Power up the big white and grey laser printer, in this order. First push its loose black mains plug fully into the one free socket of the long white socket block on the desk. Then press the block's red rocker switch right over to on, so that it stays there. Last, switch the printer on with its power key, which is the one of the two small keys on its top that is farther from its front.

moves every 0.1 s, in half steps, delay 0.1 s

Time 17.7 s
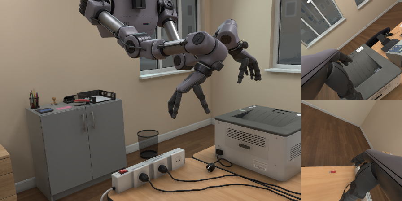C513 R533569476507600494401507491096t515488623i526605624m505606625r484606622l460602603e489512530 L607554550504600494415500447096t515512623i526395624m505394625r484394622l460398603e542535606

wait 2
Rr501490501l500498501
Rr504458494l505476507
Rr505437467l511447495
Rr503450447l512440467
Rr501478458l507462454
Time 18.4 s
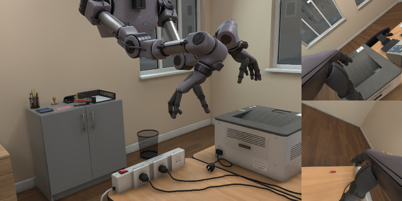C513 R533569476507600494401507491096t515488623i526605624m505606625r488562613l466574609e489512530 L607554550504600494415500447096t515512623i526395624m505394625r484394622l460398603e542535606

Rr500496480l501490466
Rr500499493l499502485
Rr500500495l500501494
R496506495499498498500t500503501i500497501m500496500r500501496
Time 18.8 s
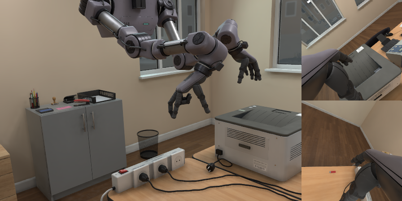C513 R533569476507600494401507491096t515488623i526605624m505606625r489539570l473538563e489512530 L607554550504600494415500447096t515512623i526395624m505394625r484394622l460398603e542535606

R488518486498494494500t500507501i499493501m500493500
R474534470496486490500t500510501i499490501m500490500l500500499
R458552455493476485500t500511501i499490500m500489500
R441562445484466482500t500510500i499490500m500489500
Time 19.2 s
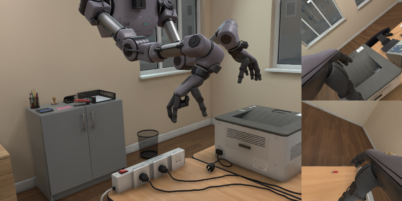C513 R530572473511599493401510486089t515495624i525598626m505599625r489540566l473537560e485516530 L607554550504600494415500447096t515512623i526395624m505394625r484394622l460398603e542535606

R422568441476456481500t500511500i499490500m500489500
R414562447470450487500t500511500i499490500m500490500
R412558457464446492500t500511500i499490500m500489500
R418554473462446496500t500506500i500498500m500497500
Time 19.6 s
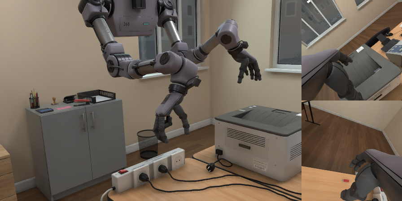C513 R514586460527595483413516452059t515510625i524583626m505584625r489540566l473537560e459537538 L607554550504600494415500447096t515512623i526395624m505394625r484394622l460398603e542535606

R422556486460444500500t501523497i499490499m500489498r500500498l500500498
R431556497461446504500t500499500i500498500m500498500r500500501l500501500
R437560504461444507500t500499500r500500501l500500501
R438562514462442512500t499492501r500500501l500500501
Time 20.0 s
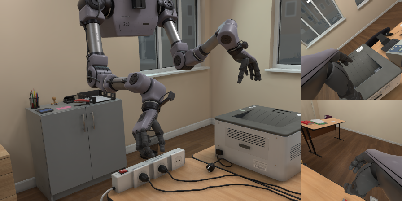C513 R501596457534590472435500424036t516524624i523576625m505575624r489540565l473538558e441544546 L607554550504600494415500447096t515512623i526395624m505394625r484394622l460398603e542535606

R439560521464442513500
R443554529466442513500
R447546533469442513500t500499500
R449536539472444514500
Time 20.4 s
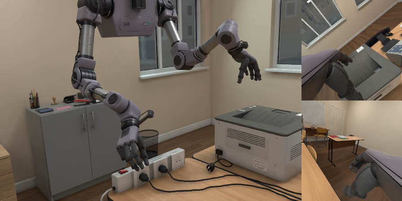C513 R489608460539585465471475408046t515517625i523578626m505578625r489540566l473538560e422546555 L607554550504600494415500447096t515512623i526395624m505394625r484394622l460398603e542535606

R453526541474446512500
R457522545476448513500
R458516547479450513500
R461512550481452511500
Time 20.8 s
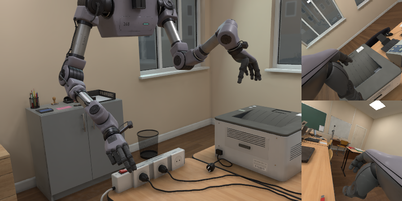C513 R480614469544583465511456411047t515516625i523578626m505578625r489540566l473538560e407544559 L607554550504600494415500447096t515512623i526395624m505394625r484394622l460398603e542535606

R461508553482452510500
R461506558482448510500
R460502561484448512500
R459500565484446512500
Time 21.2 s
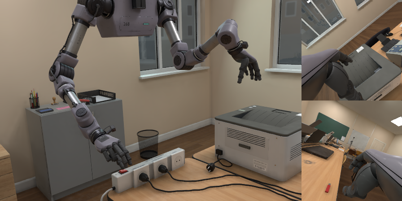C513 R472615480548582470545447428047t515516625i523578626m505578625r489540566l473538560e396539560 L607554550504600494415500447096t515512623i526395624m505394625r484394622l460398603e542535606

R458498571485444510500
R454494578486440512500
R449490582488436513500
R447488583488434513500
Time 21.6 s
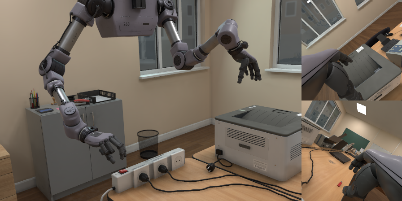C513 R463615495551584480573446458047t515516625i523578626m505578625r489540566l473538560e386533561 L607554550504600494415500447096t515512623i526395624m505394625r484394622l460398603e542535606

R446486581489436515500
R443484581492434515500
R441482581493434517500
R438480572494434518500
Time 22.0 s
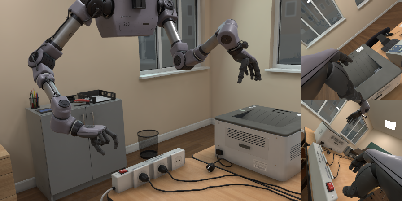C513 R450612516546589499589454506047t515516625i523578626m505578625r489540566l473538560e374522559 L607554550504600494415500447096t515512623i526395624m505394625r484394622l460398603e542535606

R436478569494434518500
R438476559496440520500
R443478550496446520500
R455482534498458515500
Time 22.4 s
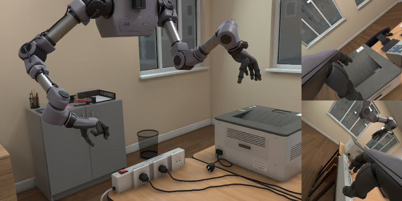C513 R437607530531594512582467547047t515516625i523578626m505578625r489540566l473538560e367513555 L607554550504600494415500447096t515512623i526395624m505394625r484394622l460398603e542535606

R472488519498472510500
R484492512500484506500
hold
hold
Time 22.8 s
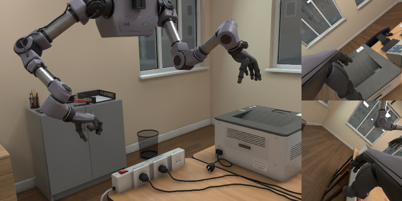C513 R431605535522596516574473561047t515516625i523578626m505578625r489540566l473538560e366510554 L607554550504600494415500447096t515512623i526395624m505394625r484394622l460398603e542535606

hold
hold
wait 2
B500499503
B500498509
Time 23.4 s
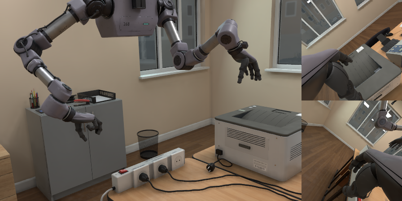C513 R431605535522596516574473561047t515516625i523578626m505578625r489540566l473538560e366511554 L607554550504600494415500447096t515512623i526395624m505394625r484394622l460398603e542535606

B500496515
B500494521
B500492527
B500491533
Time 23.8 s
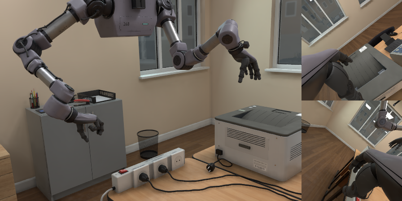C513 R434605532521596517571473565047t515516625i523578626m505578625r489540566l473538560e368511549 L609554555504600494418500443096t515512623i526395624m505394625r484394622l460398603e542535608

B500490538
B500489543
B500487550
B500485554
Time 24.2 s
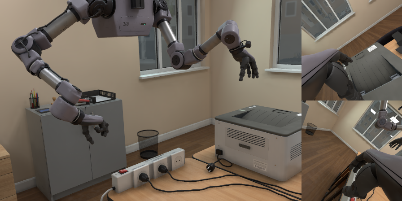C513 R441605525519596519563473572047t515516625i523578626m505578625r489540566l473538560e373511536 L612554568505600494425500434096t515512623i526395624m505394625r484394622l460398603e540535613

B500484559
B500483563
B501482567
B501481571
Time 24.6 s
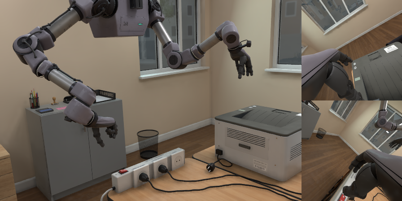C513 R453605517516596522550473582047t515516625i523578626m505578625r489540566l473538560e384511516 L614554589506600495437500422096t515512623i526395624m505394625r484394622l460398603e535535620

B501480574
R500500500 B500479578
B501478581
B501478583
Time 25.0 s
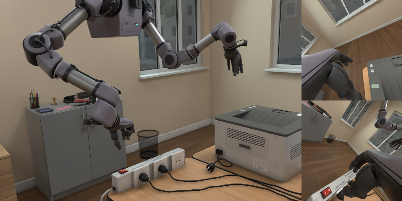C513 R473605509510596525528473592047t515516625i523578626m505578625r489540566l473538560e408511489 L611554619507600497459500409096t515512623i526395624m505394625r484394622l460398603e526535630

B501477585
B501477587
B501476589
B501476591
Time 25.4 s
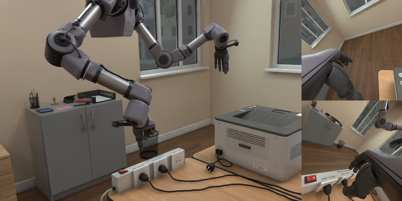C513 R491605506504596527507473596047t515516625i523578626m505578625r489540566l473538560e428511475 L602554643507600498479500402096t515512623i526395624m505394625r484394622l460398603e518535635

B501476589
B501476589
B501475591
B501476590
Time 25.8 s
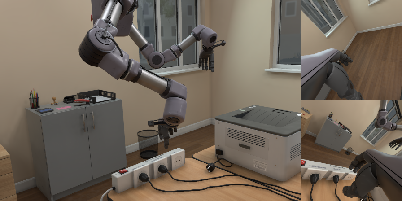C513 R513605508497596527482473595047t515516625i523578626m505578625r489540566l473538560e461511462 L585554669508600500505500400096t515512623i526395624m505394625r484394622l460398603e506535640

B501477588
B501477585
B501477585
B501478581
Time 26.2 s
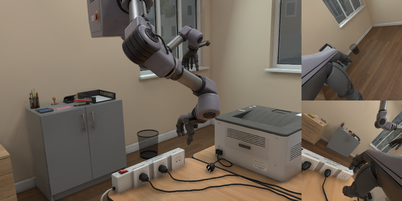C513 R534605515490596525459473587047t515516625i523578626m505578625r489540566l473538560e495511457 L563554689507600502530500405096t515512623i526395624m505394625r484394622l460398603e493535641

B501479580
B501479576
B501480573
B500481570
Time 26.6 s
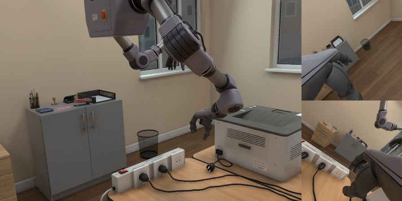C513 R550605526485596523441473576047t515516625i523578626m505578625r489540566l473538560e525511461 L539554702507600504551500414096t515512623i526395624m505394625r484394622l460398603e482535639

B500483565
B500484560
B501485556
B500487550
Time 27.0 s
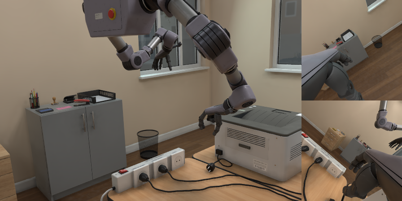C513 R562605539480596519426473562047t515516625i523578626m505578625r489540566l473538560e555511471 L516554709506600505567500426096t515512623i526395624m505394625r484394622l460398603e471535635

B500488545
B500489540
B500490535
B500492528
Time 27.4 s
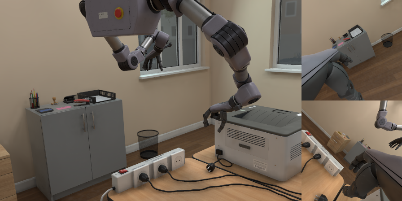C513 R567605546479596517420473554047t515516625i523578626m505578625r489540566l473538560e566511478 L503554710505600506575500434096t515512623i526395624m505394625r484394622l460398603e467535633

B500494523
B500496517
B500497511
hold
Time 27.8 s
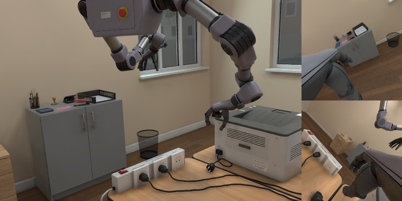C513 R570605551478596515417473549047t515516625i523578626m505578625r489540566l473538560e574511483 L496554711505600506579500438096t515512623i526395624m505394625r484394622l460398603e465535631

hold
hold
hold
hold
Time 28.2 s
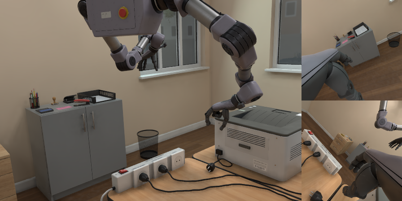C513 R570605551478596515417473549047t515516625i523578626m505578625r489540566l473538560e574511483 L495554711505600506579500439096t515512623i526395624m505394625r484394622l460398603e464535630

R500502500 L500502500
R500512500e500512500 L500512500e500512500
R500524500e500524500 L500526500e500526500
R500538500e500538500 L499540498e500538500
R500548500e494550502 L500546500e499542498
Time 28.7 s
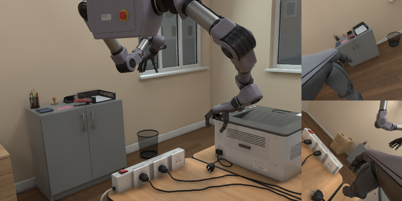C513 R570609551477596515417473549047t515516625i523578626m505578625r489540566l473538560e574513483 L495558711505600506579500439096t515512623i526395624m505394625r484394622l460398603e464538630

R500554500e491556502 L500554500e499546498
R500548500e496548501 L498548501e499544498
R500544500e500544500 L500544500e500544500
R500544500e500544500 L500542500e500544500
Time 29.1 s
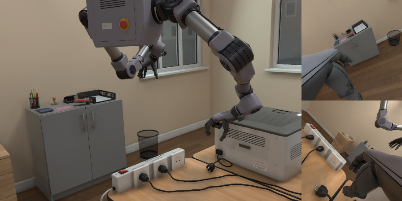C513 R570619551477596515417473549047t515516625i523578626m505578625r489540566l473538560e573524484 L495568711504600506579500439096t515512623i526395624m505394625r484394622l460398603e464547630

R500544500e500544500 L500544500e500544500
R500542500e500544500 L500542500e500544500
R500542500e502542499 L500540500e500542500
R500542500e500542500 L500542500e500542500
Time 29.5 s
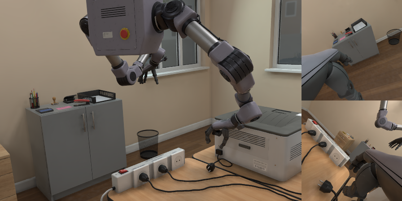C513 R570629551477596515417473549047t515516625i523578626m505578625r489540566l473538560e573535484 L495578711505600506579500439096t515512623i526395624m505394625r484394622l460398603e464558630

R500542500e500542500 L500542500e500542500
R500540500e502540499 L500540500e500542500
R500540500e503540500 L500540500e501542502
R500534500e509532498 L500534500e501542502
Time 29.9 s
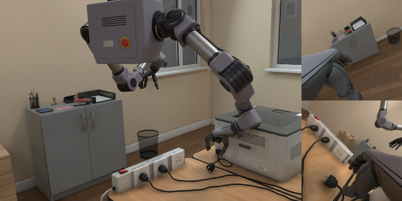C513 R570637551478596515417473549047t515516625i523578626m505578625r489540566l473538560e573542484 L495586711505600506579500439096t515512623i526395624m505394625r484394622l460398603e464564630

R501522502e510520496 L500522500e503532503
Re509508498
hold
hold
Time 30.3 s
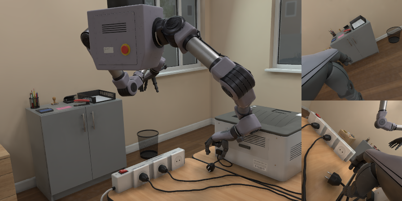C513 R570641550477596515417473549047t515516625i523578626m505578625r489540566l473538560e575546483 L495590710505600506579500439096t515512623i526395624m505394625r484394622l460398603e464571630

hold
R499506498
R493514495502502499500
R483526486502506499500
R477532480502506499500
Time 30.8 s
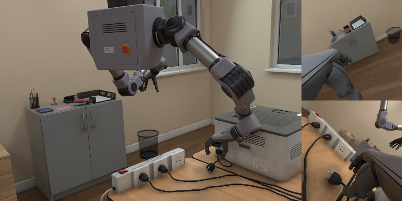C513 R569642550478596516417473549047t515516625i523578626m505578625r489540566l473538560e573547483 L495590711505600506579500439096t515512623i526395624m505394625r484394622l460398603e464571630

R481534482
R491528489500502500500
R496526495 L501500502
R499522498
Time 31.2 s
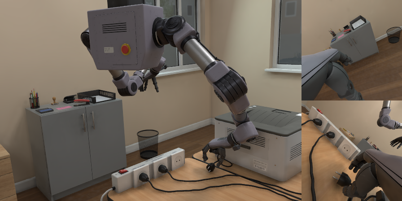C513 R566648547479596517419473551047t515516625i523578626m505578625r489540566l473538560e568551482 L495590711505600506579500439096t515512623i526395624m505394625r484394622l460398603e464571630

R500516500
R500510500t500502500i500497500m500498500
R500508500t500505500i499494500m500495500
R500506500t500505500m500495500
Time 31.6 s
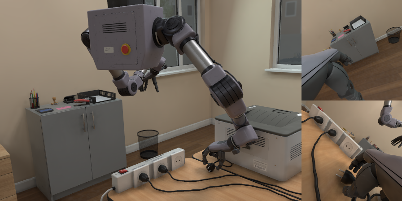C513 R566652547479596517419473552045t515517625i523576626m505577625r489540566l473538560e565555484 L495590711505600506579500439096t515512623i526395624m505394625r484394622l460398603e464571630

R500504500t500505500i499494500m500495500
R500504500t500505500i499493500m500495500
Rt500505500i499493500m500495500
R500502500t500500499i500498500m500495500
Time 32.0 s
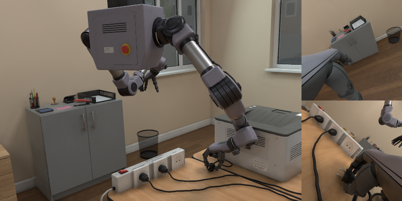C513 R566653547479596517419473552033t515522625i523570626m505571625r489540566l473538560e564555484 L495590711505600506579500439096t515512623i526395624m505394625r484394622l460398603e464571630

Ri500499499m500495500
Rm500495500
Rm500495500
R500498500t500500501m500495500
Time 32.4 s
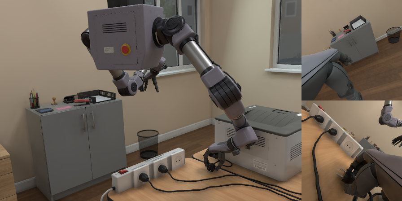C513 R566653547479596517419473552031t515521624i522569626m505564626r489540566l473538560e564556484 L495590711505600506579500439096t515512623i526395624m505394625r484394622l460398603e464571630

R500492500t501506500i500497500m500498499
R500486500t501517497i499492498m500494497r500500497l500500498
R500476500t502527493i499488497m500490495
R500468500t502528491i499486496m500488494r500500497l500500497
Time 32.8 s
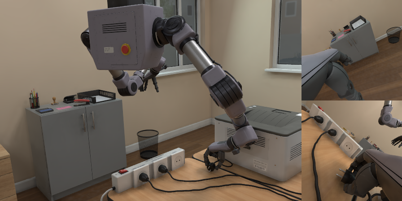C513 R566652547479596517419473552028t515522625i522568626m505563625r489540566l473538559e565554484 L495590711505600506579500439096t515512623i526395624m505394625r484394622l460398603e464571630

R500470500t503529490i499484495m500486494r500500497
R500480500t504529490i499483495r500500497l500500498
R498490501m500486494r500500497l500500498
Rr500500497l500500498
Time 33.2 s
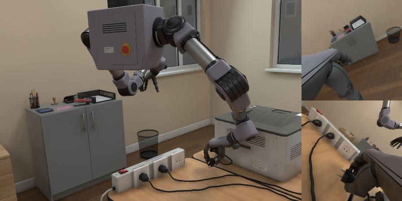C513 R566646547479596517419473552025t514524624i522567625m505562625r489540561l473538556e569548481 L495590711505600506579500439096t515512623i526395624m505394625r484394622l460398603e464571630

hold
Rr500501498l500501498
R500500500500502500500
R499500498496506501500
R496498498490510501500r500501498l500501498
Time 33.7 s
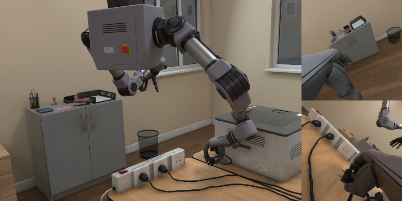C513 R565646547479596517419473552025t514524624i522567625m505562625r488541558l473539553e569548481 L495590711505600506579500439096t515512623i526395624m505394625r484394622l460398603e464571630

R492498499483516502500
R487498498474522504500
R483498499467530505500
R480498499463536506500
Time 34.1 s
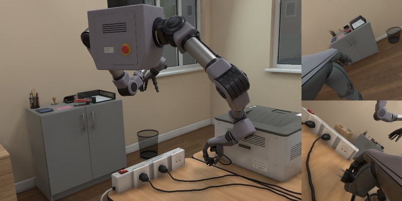C513 R564646546478597508426478563025t514524624i522567625m505562625r488542556l472539551e569547479 L495590711505600506579500439096t515512623i526395624m505394625r484394622l460398603e464571630

R482498497461538507500t504531489i499482494m500485493r500501500l500501500
R482498497460538509500
R482498497458538507500
R482500497460536506500t505531489
